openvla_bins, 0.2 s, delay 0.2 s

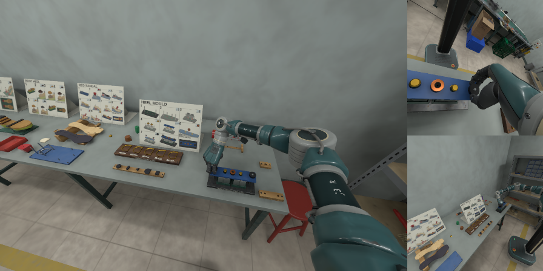R 55 164 671, 1 75 66, -55 56 -62, 20, tips 10 28 123, 26 61 125, 5 66 125, -10 42 56, -22 41 51. Base. Camera 668, 0 -75 -66

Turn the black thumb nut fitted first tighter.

128 127 128 128 128 128 59 124 121 129 129 131 129 129 134 129 128 128 128 128 127 129 128 128 128
